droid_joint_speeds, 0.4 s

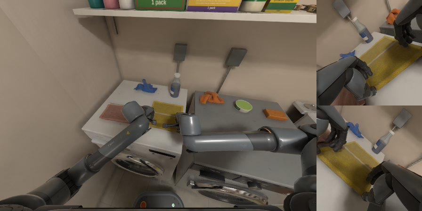R joints 50 65 -80 138 20 -83 101, 463 -113 886, 3 0 -100, 99 -14 3, 31, tips 17 23 124, 26 71 125, 6 71 124, -15 71 121. L joints 17 27 -41 124 10 -84 38, 505 54 888, 2 0 -100, -96 29 -2, 31, tips 17 -23 123, 26 -71 125, 6 -71 124, -15 -71 121. Torso joints 643. Base. Head 0 46. Camera 131 0 1399, 70 0 -72, 0 -100 0

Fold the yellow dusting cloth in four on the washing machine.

[-0.09, -0.06, -0.10, -0.07, -0.27, 0.02, 0.07, 0.67, 0.000, 0.000, 0.000, 0.000, 0.000, 0.000, 0.000, 0.000, 0.000, 0.000, 0.000, 0.000, -0.12, 0.03, -0.06, -0.03, -0.16, 0.22, 0.03, 0.67, 0.000, 0.000, 0.000, 0.000, 0.000, 0.000, 0.000, 0.000, 0.000, 0.000, 0.000, 0.000, 0.000, 0.000, 0.000, 0.000, 0.00, 0.00]
